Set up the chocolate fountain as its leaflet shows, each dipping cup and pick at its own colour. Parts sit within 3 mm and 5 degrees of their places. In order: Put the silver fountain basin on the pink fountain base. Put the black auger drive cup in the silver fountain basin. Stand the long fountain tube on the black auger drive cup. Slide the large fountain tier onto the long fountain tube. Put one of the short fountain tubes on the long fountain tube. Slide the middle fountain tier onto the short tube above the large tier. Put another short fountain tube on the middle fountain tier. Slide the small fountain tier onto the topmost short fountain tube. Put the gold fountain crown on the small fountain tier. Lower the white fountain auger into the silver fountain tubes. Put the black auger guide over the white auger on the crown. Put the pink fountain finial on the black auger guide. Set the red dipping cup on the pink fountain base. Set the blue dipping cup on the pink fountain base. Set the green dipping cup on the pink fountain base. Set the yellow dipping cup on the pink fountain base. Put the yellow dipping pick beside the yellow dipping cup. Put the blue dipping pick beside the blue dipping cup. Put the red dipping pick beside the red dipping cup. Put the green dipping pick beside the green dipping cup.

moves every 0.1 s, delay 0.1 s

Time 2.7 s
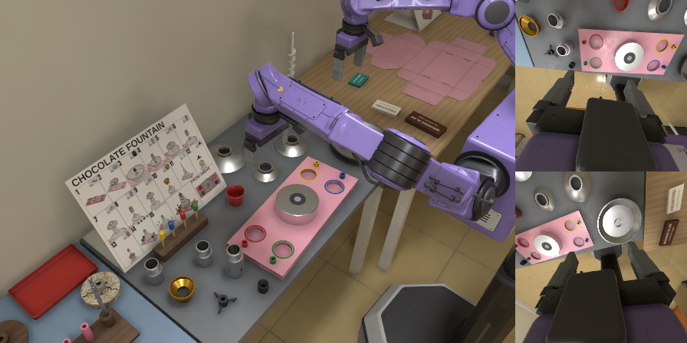C545 R568696553500600500568500573086e650639538 L506702465500600500568500573094e563642402

R518546507500497500500 L501499501
R520555507500497500500
R520559507500497500500
R521561508500497500500 L500500500
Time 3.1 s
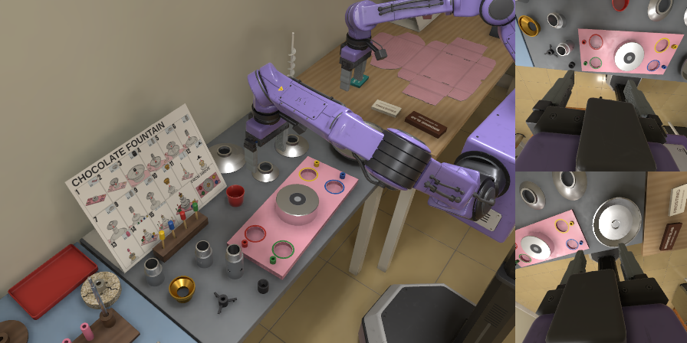C545 R573710555500600500566500575062e653637540 L507702465500600500568500573094e563642402

R520561507500496500500
R521561507500496500500e499510515
R520561507500496500500
R520562507500497500500
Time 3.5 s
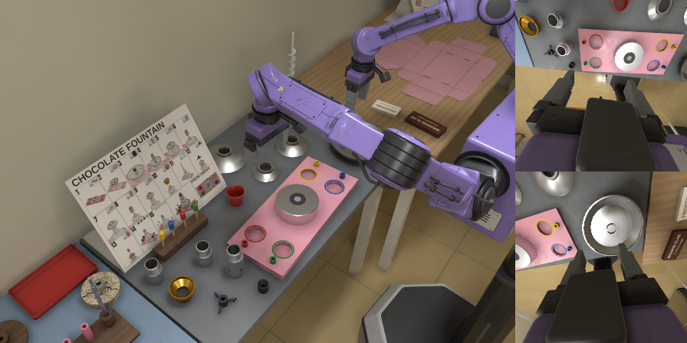C545 R579731557500600500563500578062e653639544 L507702465500600500568500573094e563642402

R519562507500497500500
R517560506500497501500
R515555505501497501500
R511545504501497501500
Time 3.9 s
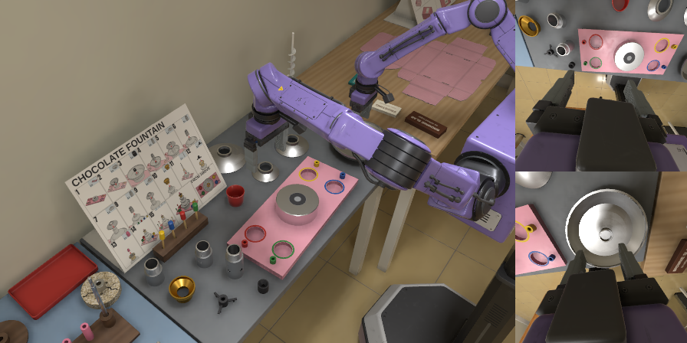C545 R586751560501600500560500580062e650645548 L507702465500600500568500573094e563642402

R508533503
R504519501500499500500
R502509500
hold
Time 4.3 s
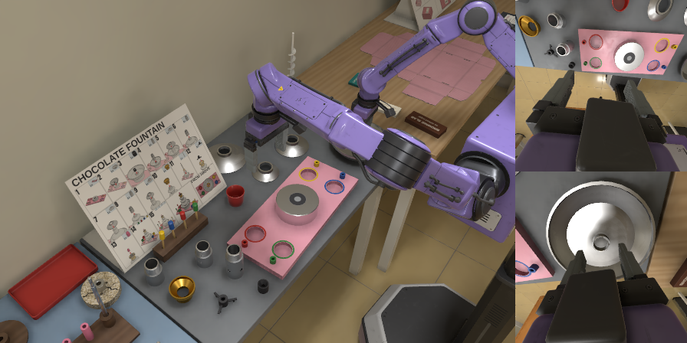C545 R589764561500600500558500582062e647650550 L507702465500600500568500573094e563642402

hold
hold
R500511500
R500522500
R500530500500499500500
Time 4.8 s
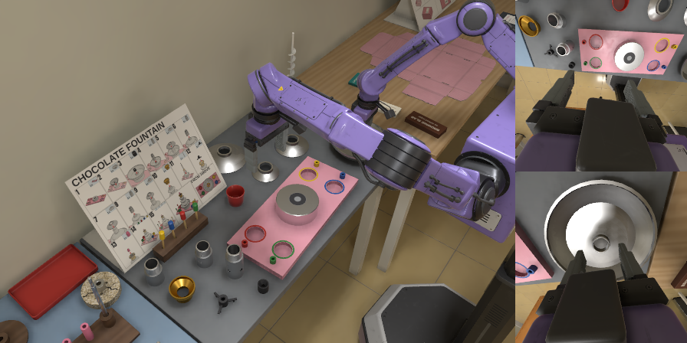C545 R589765561500600500558500582062e647651550 L507702465500600500568500573094e563642402

R500528500
R500519500
R501510500
hold
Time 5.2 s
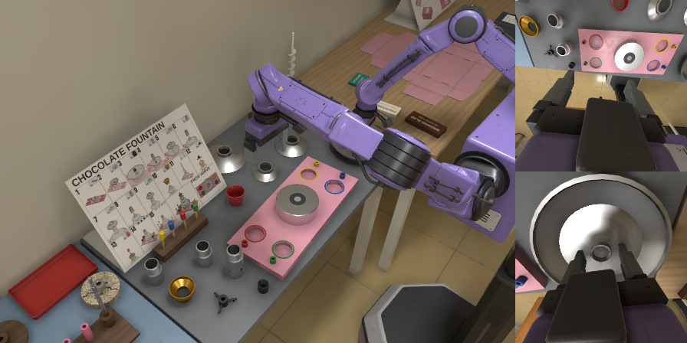C545 R589775561500600500557500582062e643657551 L506702465500600500568500573094e563642402

hold
hold
R500500500500500500460
R500500500500500500460
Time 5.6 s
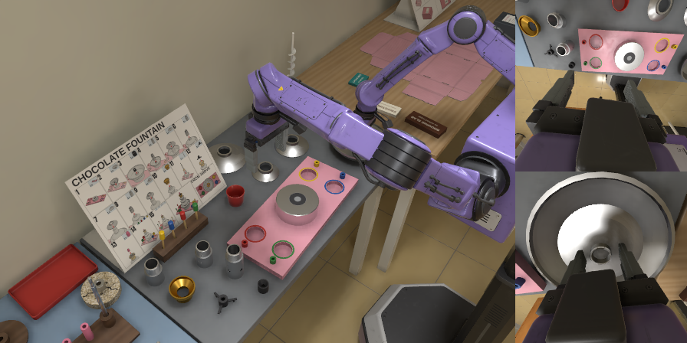C545 R589775561500600500557500582062e643657551 L507702465500600500568500573094e563642402

R500500500500500500460
R500500500500500500490
R500500500500500500490
R500500500500500500490
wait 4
R500488497
R499476493e509483497
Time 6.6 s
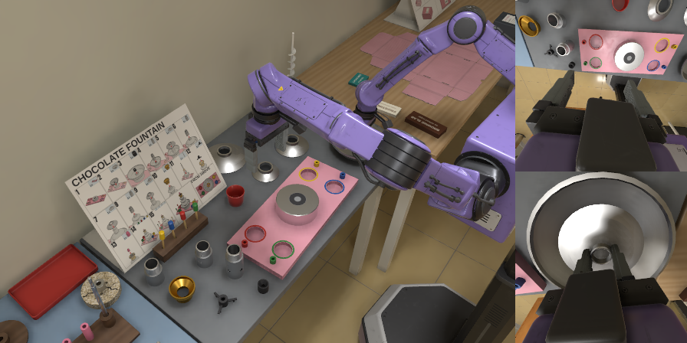C545 R589775561500600500557500582038e643657551 L507702465500600500568500573094e563642402

R498459483e513472491
R499448472
R498442463
R498441458
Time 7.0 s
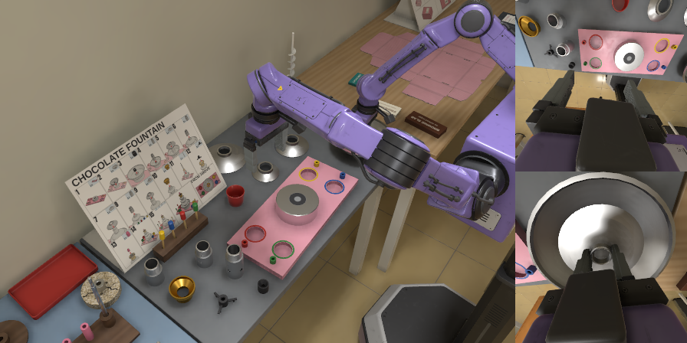C545 R588765557500600500557500582038e646650549 L506702465500600500568500573094e563642402

R497442456
R497442456
R497443455
R498443454
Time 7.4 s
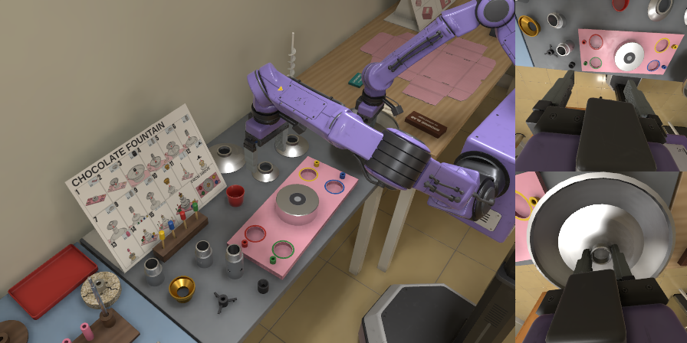C545 R587746543500600500557500582038e652638539 L506702465500600500568500573094e563642402

R498446453
R498450455e516483479
R497463462e510489484
R498478471e505495493
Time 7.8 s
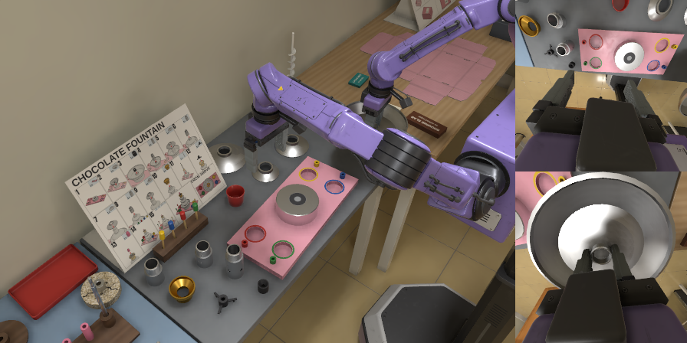C545 R587729528500600500557500582038e658630530 L507702465500600500568500573094e563642402

R499490483e501499498
R500496491
hold
R500498499
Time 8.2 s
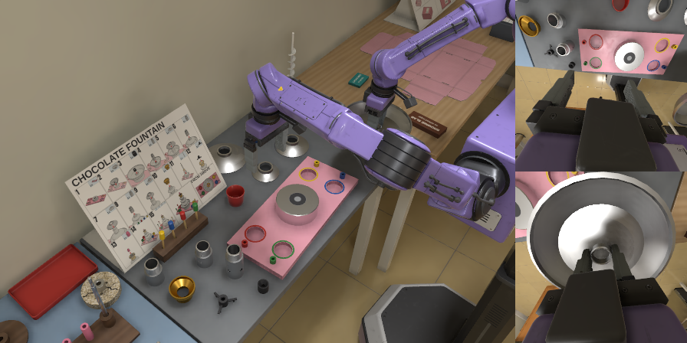C545 R586723520500600500557500582038e660629528 L506702465500600500568500573094e563642402

hold
hold
B498500504
B491500515
B480499531
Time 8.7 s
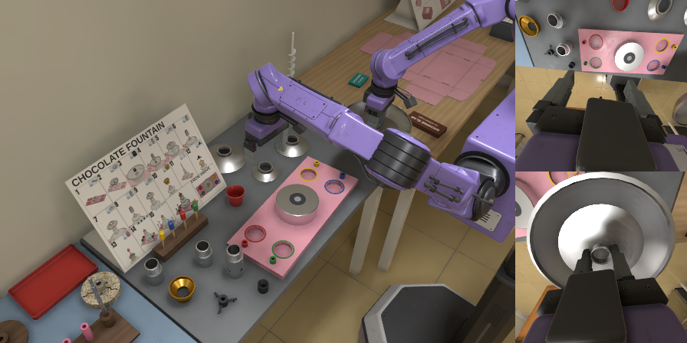C545 R586723520500600500557500582038e660629528 L507702464500600500568500573094e563642402

R502497496 L502498495 B470499548
B462498560
B457497568
L502499498 B454497573
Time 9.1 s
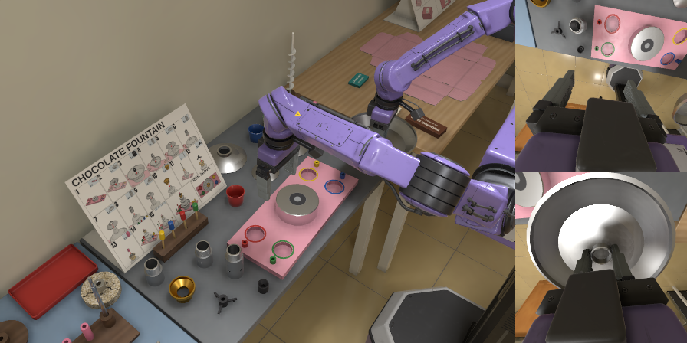C545 R587724502500600500547500589038e660629520 L515702438500600500559500581094e579642383

B454497571
B457497567
B463498559
B471499545
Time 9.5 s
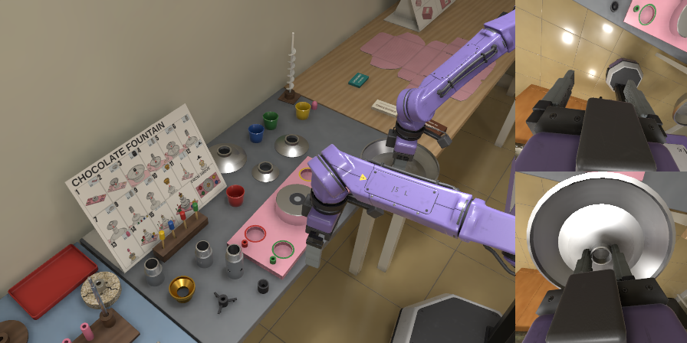C545 R595723473500600500527500596038e662629505 L538702395500600501541500591094e611643354

B480499530
L497501504 B491500515
R498500504 L497501505 B503500503
B516500498
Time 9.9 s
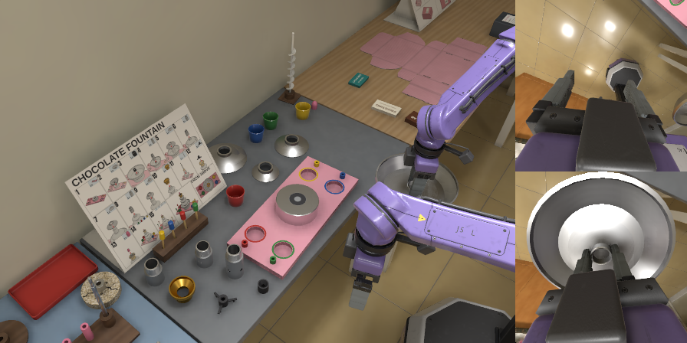C545 R602723460500600501518500598038e664629499 L552701376500600501532499595094e629643343

B528500500
B540500501
B550500501
B558500500
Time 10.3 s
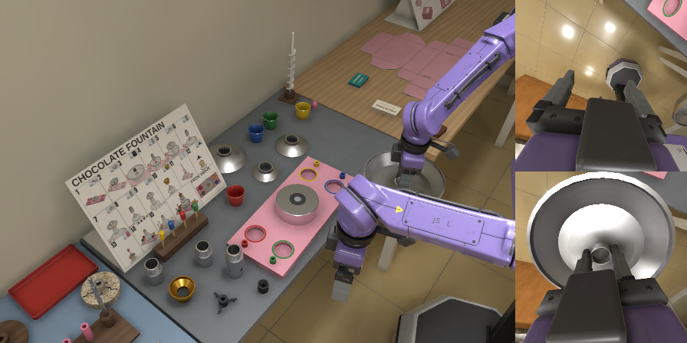C545 R592723464500600500518500598038e655629502 L542701381500600500532500595094e618642347

B564500500
R499499501 B568500500
B569500500
B568500500
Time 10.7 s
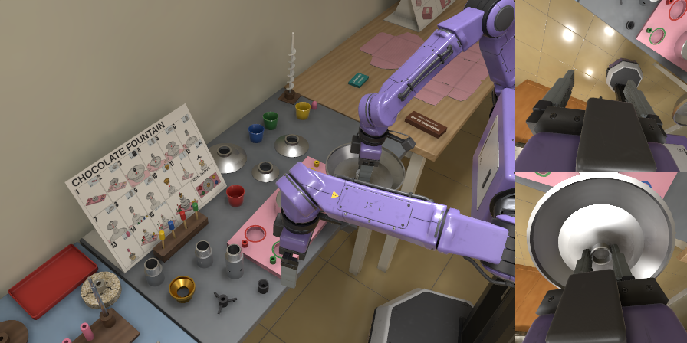C545 R567723473500600500518500598038e631629511 L517702389500600500532500595094e594642356

B564500499
B558500499
B550500500
B540500500
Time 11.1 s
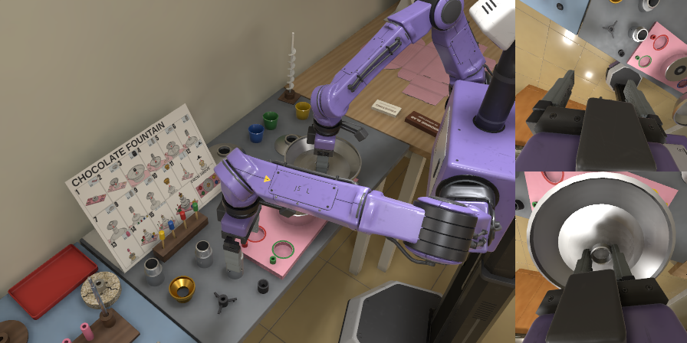C545 R542724481500600500518500598038e605629519 L491702398500600500532500595094e569642364

B529500500
B517500500
hold
hold
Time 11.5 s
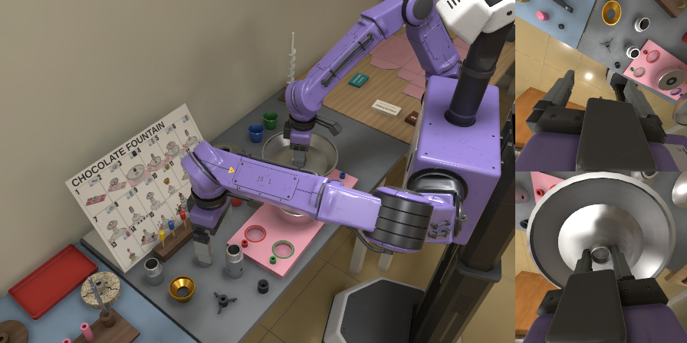C545 R529724485500600500518500598038e593629523 L479702402500600500532500595094e557642368

hold
hold
hold
hold
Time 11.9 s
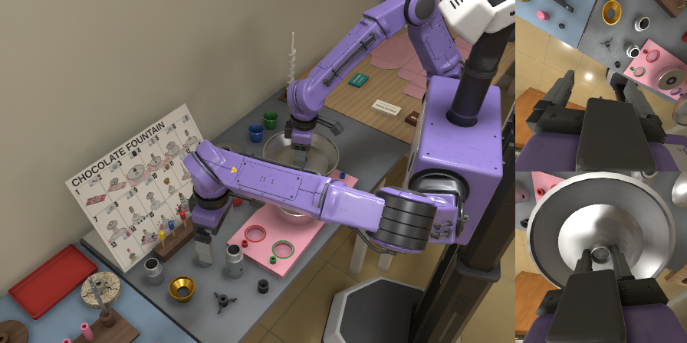C545 R530723485500600500518500598038e593629523 L480701402500600500532500595094e557642368

hold
hold
R502506500500503500500 L507507503500501500460
R501517501500507500500 L511518507500503500460
